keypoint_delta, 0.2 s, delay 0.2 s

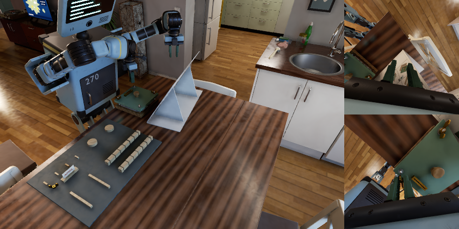R -241 665 1157, 0 100 -1, 46 -1 -89, 11. L 7 568 1290, 0 100 0, 99 0 14, 28. Base. Camera 780, 0 63 78, 100 0 0

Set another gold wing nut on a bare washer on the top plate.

R502502500501501498497501506 L500500499 B500500500
